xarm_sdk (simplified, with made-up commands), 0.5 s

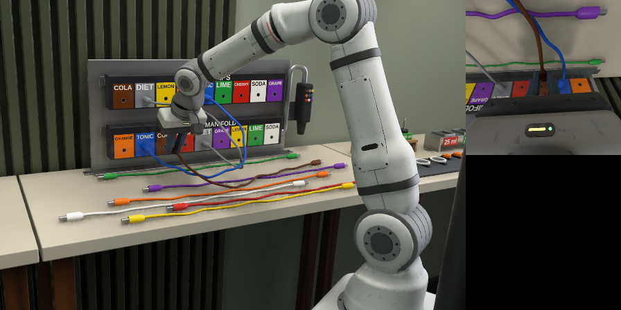R 642 -62 80, 44 -21 -87, 42 91 0, 14. Base. Camera -146 845 421, 53 -80 -28, -82 -57 5
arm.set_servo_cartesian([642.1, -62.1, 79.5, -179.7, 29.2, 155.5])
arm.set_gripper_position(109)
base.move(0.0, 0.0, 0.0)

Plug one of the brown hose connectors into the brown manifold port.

arm.set_servo_cartesian([661.8, -79.0, 72.7, -179.7, 29.1, 152.7])
arm.set_gripper_position(0)
